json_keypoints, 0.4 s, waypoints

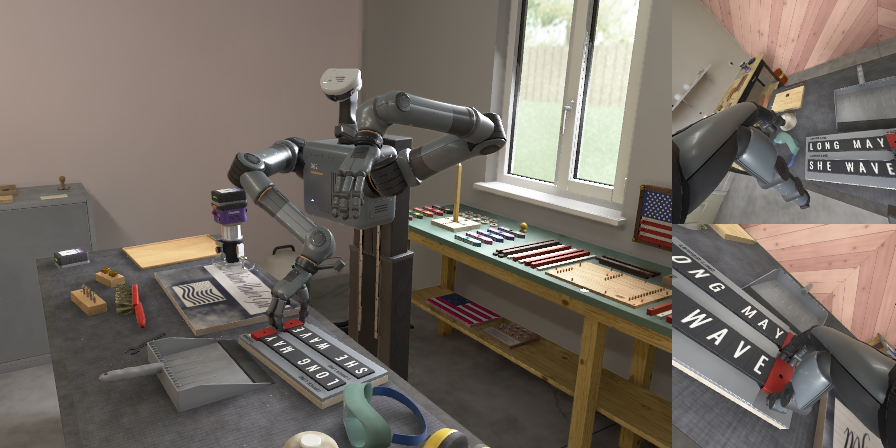R 458 226 39, 3 2 -100, 100 -7 3, 52, tips 17 12 124, 27 80 125, 6 80 124, -14 42 57. L 427 413 374, 0 0 -100, -90 -43 -1, 96, tips 17 13 122, 29 -106 123, 6 -107 125, -18 -107 121. Base. Camera 1280 1308 674, -65 -72 -27, -74 67 1
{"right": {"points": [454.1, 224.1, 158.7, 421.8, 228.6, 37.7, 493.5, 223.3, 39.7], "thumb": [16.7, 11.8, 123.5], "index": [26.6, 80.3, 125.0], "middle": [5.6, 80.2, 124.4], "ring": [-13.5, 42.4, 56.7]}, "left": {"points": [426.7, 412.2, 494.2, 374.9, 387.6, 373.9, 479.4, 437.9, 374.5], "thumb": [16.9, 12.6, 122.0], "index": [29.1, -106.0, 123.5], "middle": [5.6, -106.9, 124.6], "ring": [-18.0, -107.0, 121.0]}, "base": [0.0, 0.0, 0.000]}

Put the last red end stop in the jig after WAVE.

{"right": {"points": [454.5, 223.5, 159.0, 419.7, 228.2, 38.0, 496.1, 222.5, 40.1], "thumb": [16.3, 9.1, 123.6], "index": [26.6, 82.1, 125.1], "middle": [5.6, 82.0, 124.7], "ring": [-13.3, 41.6, 57.2]}, "left": {"points": [426.0, 412.7, 494.2, 374.2, 388.5, 373.8, 479.2, 437.8, 374.6]}, "base": [-0.2, 0.0, 0.001]}
